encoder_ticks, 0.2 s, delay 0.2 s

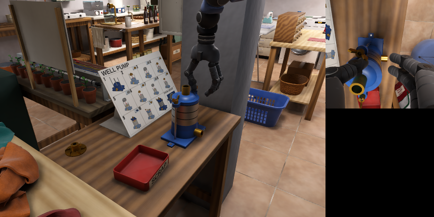R joints 31 135 -41 117 -71 32 -34, 312 -780 205, 0 -1 -100, -63 78 -1, 44, tips 0 -36 177, 15 30 178, -15 30 178. Torso joints 465. Base. Camera 682 -1 554, -23 -86 -46, -97 26 -1
2403,3586,1581,3375,1243,2411,1657,44,0,-36,177,15,30,178,-15,30,178,465,0,0,2048

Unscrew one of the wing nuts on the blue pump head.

2407,3592,1538,3328,1247,2420,1592,39,0,-31,176,15,30,178,-15,30,178,465,0,0,2049
